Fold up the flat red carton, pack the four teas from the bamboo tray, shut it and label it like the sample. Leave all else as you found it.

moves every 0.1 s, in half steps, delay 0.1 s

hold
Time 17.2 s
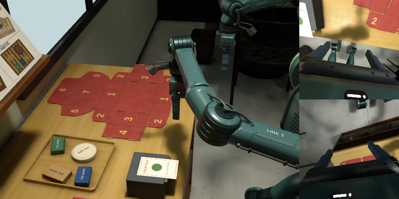C534 R567667554500600500476500403110e638610578 L519671487500600500525500597110e534630414

R500496500 L500496500
R500486500e500486500 L500486500e500486500
R500476500e500476500 L500476500e500476500
R500480500e500478500 L500480500e500478500
hold
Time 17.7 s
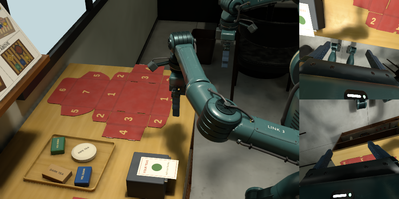C534 R567663554500600500476500403110e638608578 L519667487500600500525500597110e534627414

hold
hold
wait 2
R500498503499502501500
R497496509497508503500
R496496518496514507500
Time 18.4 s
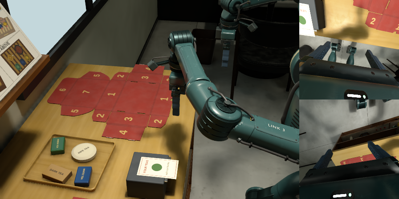C534 R567663554500600500476500403110e639607578 L519667487500600500525500597110e534626414

R494494527493520510500
R492494534489526512500
R491494541488532513500e529528514
R491494547483538515500e531532513
R490496551482542516500e531544516
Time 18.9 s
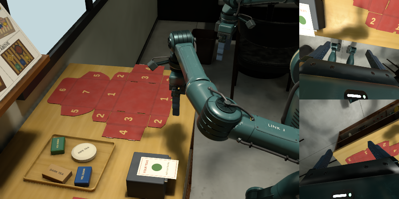C534 R565661562490599493456489411110e645613581 L519667487500600500525500597110e534626414

R487502557478544517500e530556518
R486508558473546516500e526566519
R483516558469548515500e520574519
R479524554465550513500e512576517
R470532549461550512500e502584516
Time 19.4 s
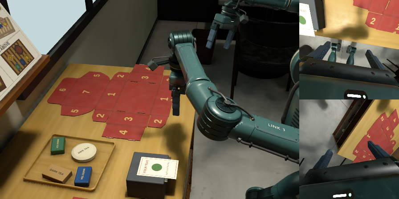C534 R562662577469593478427462443110e652629586 L519667487500600500525500597110e534626414

R461538540459546508500e486590514
R450546529458542507500e472592512
R437552514455540504500e459586508
R422550497455536498500e442580503
R409546479457530495500e425576497
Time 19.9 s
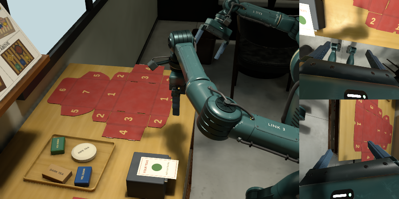C534 R550674587450577461417444497110e647653589 L519667487500600500525500597110e534626414

R399542461459526494500e414564492
R390534444462520491500e403550485
R382522426466516487500e392532480
R382512409473512485500e389514474
R385504398480508483500e386500466
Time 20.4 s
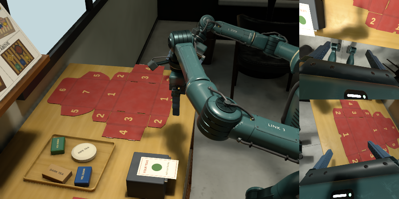C534 R522684575446564446416459535110e622669586 L519667487500600500525500597110e534626414

R389500391490506482500e385484459
R397496388501504482500e389472451
R411498396511502483500e400458448
R429506412521500484500e413452447
R442510433529498487500e424444446
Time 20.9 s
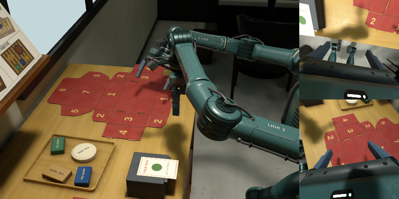C534 R495685548454567443413476542110e591664574 L519667487500600500525500597110e534626414

R452506452534500491500e440446450
R458500468537500494500e447446449
R464496482538500495500e455448451
R469490495538502498500e462448453
R472484503538502501500e472452457
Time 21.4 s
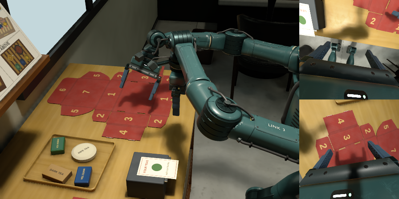C534 R480686533463587468409474533110e574649560 L519667487500600500525500597110e534626414

R475478509535502503500e478458462
R478470512533504504500e484460465
R480470512528504502500e485464464
R483472512524504504500e491470472
R487474510518504504500e491478478
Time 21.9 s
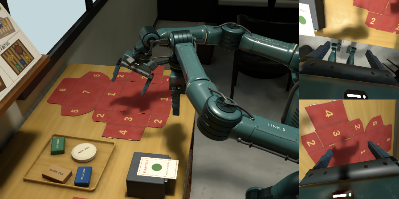C534 R473680535461592498411463526110e568637549 L519667487500600500525500597110e534626414

R492478509514502503500e497480483
R494484506511502503500e497486489
R497492503
hold
hold
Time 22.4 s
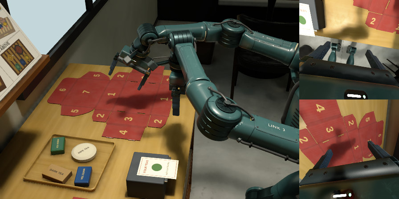C534 R471675537459591511412458523110e567633545 L519667487500600500525500597110e534626414

hold
B500499500
B500496500
B501492501
B501488501
R499500501 B501484501
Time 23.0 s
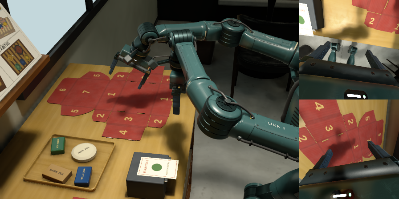C534 R471675539459591510412458523110e567633546 L519667489500600500525500597110e535626416

B501481501
B501478502
B502475502
B502472502
B502470502
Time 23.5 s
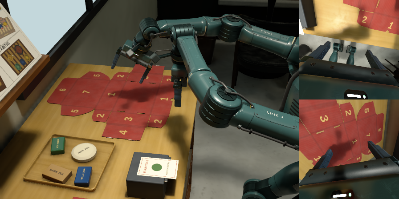C534 R473675549459591510412458522110e568633557 L521667500500600500524500597110e537626426

B502468503
B503466503
B503464503
B503463503
B502462503
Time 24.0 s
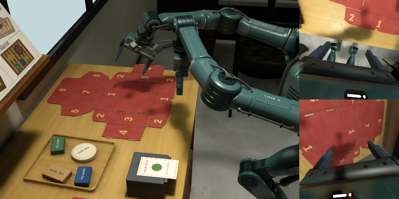C534 R475675566459591510412458521110e570633574 L524667517500600500523500597110e540626443

B502461503
B503461502
B503462502
B503463503
B502464503
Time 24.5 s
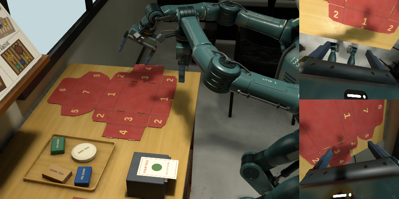C534 R477675585459591509412458520110e573633594 L527667537500600500522500598110e544626463

B502465503
B502466503
B502469502
B502471502
B502474502
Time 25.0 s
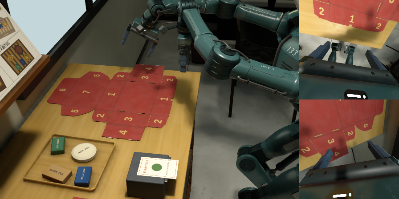C534 R479675600459591509411458520110e575633612 L529667552500600500521500598110e547626480

B502476502
B502480501
B501483501
B501487501
B500490501
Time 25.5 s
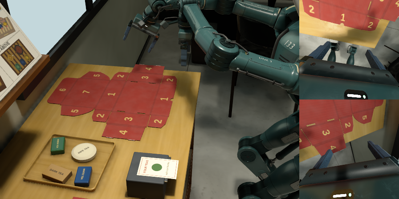C534 R481675612459591509411458519110e576633623 L531667564500600500520500598110e549626492

B500494501
hold
hold
hold
hold
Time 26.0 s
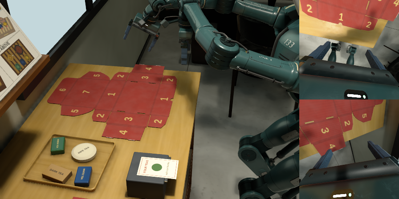C534 R481675614459591509411458519110e576633626 L531667566500600500520500598110e550626494

hold
R492510500500500503460 L464510477502500507460
R484520502500500506460 L427520455503500514460
R480524500503500506460 L413526444503500517460
R480522503503500506460 L415526447503500517460
R483522503502500507460 L415524447505500518460
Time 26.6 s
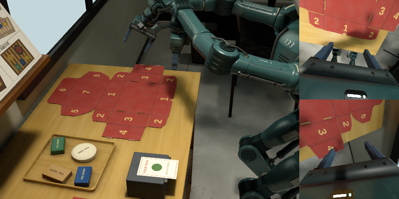C534 R478678614456589509413455519087e575635625 L519671558492600502520500598090e549628488

R482524502502500507460 L415524447503500520460
R482524502500500506460 L415524447502500518460
R484524502500500506460 L415524447503500517460
R484524502502500507460 L415524447503500517460
R484526502502500507460 L418524447502500518460
